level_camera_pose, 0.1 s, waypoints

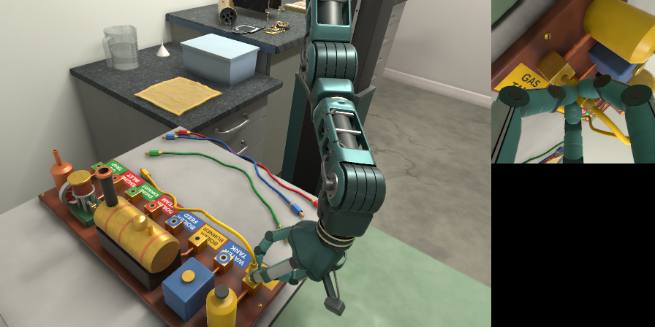R 51 506 349, -71 70 8, -68 -72 14, 4, tips 0 -4 146, 12 7 150, -12 7 150. Base. Camera 581, 3 61 80, 100 -5 0
R513627337429570508432428514004t500500500i500500500m500500500 B500500500

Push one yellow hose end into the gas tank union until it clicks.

R513628337429570508432428514020i464487468m536486468 B501500500
